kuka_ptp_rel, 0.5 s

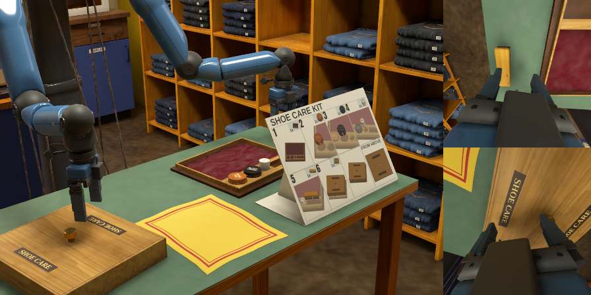R joints 3 17 88 0 -105 -45, 539 -240 113, 0 0 -100, 66 -75 0, 94. L joints 53 21 78 0 -99 -58, 375 602 92, 0 0 -100, -10 -100 0, 64. Torso joints 782. Base. Camera 1750 -800 767, -72 59 -37, 64 77 -3

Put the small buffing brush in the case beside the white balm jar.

R: PTP_REL {A1 0.05, A2 0.01, A3 -0.04, A4 0.02, A5 0.03, A6 -0.05}
L: PTP_REL {A1 4.47, A2 2.94, A3 -7.80, A4 0.35, A5 4.70, A6 3.50}
